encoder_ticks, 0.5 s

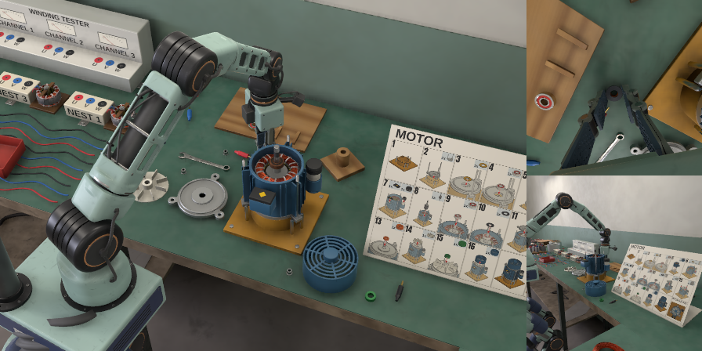R joints 17 43 16 89 -14 50 41, 579 -57 28, 0 0 -100, -60 -80 0, 29. Torso joints 295. Camera -557 -752 1358, 58 36 -73, 51 -86 -2
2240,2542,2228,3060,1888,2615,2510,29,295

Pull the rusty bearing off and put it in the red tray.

2239,2539,2227,3065,1887,2610,2512,44,295
